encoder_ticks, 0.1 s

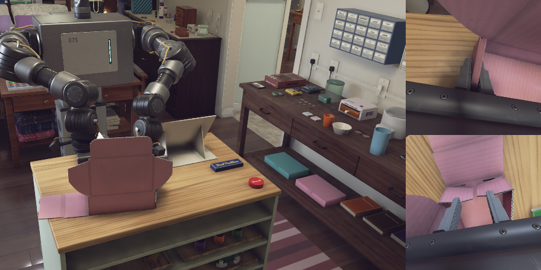R joints 98 11 -114 62 -70 17 66, 642 -186 75, 4 5 -100, -98 22 -2, 45. L joints 93 -1 -125 65 -41 -11 -31, 710 -3 30, 53 -12 -84, -21 -98 0, 10. Torso joints 748. Base. Camera 1722 -448 771, -77 47 -43, 49 87 7
3159,2172,748,2758,1247,2239,2794,45,3104,2034,630,2786,1585,1926,1693,10,748,0,0,2048

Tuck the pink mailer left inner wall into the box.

3150,2162,738,2734,1248,2253,2778,46,3077,2026,617,2758,1607,1921,1678,8,746,0,0,2048
